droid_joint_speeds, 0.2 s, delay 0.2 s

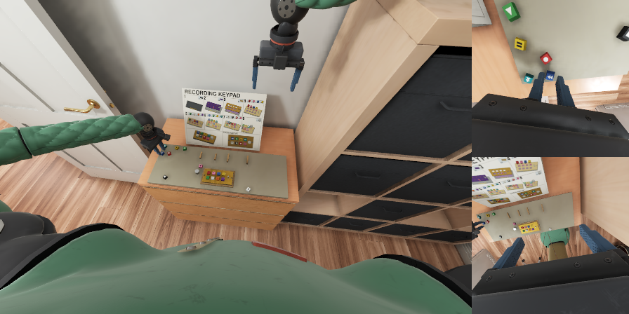R joints 127 30 -125 120 113 -64 74, 637 -60 461, 0 0 -100, 0 -100 0, 110. L joints 51 69 -82 108 67 -67 -68, 620 457 49, 0 0 -100, -94 35 0, 24. Torso joints 837. Camera 133 11 803, 54 5 -84, 10 -100 0

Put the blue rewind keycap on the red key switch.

[0.00, 0.00, 0.00, 0.00, 0.00, 0.00, 0.00, 0.00, -0.04, -0.03, -0.01, -0.08, -0.02, 0.06, -0.04, 0.78, 0.000]
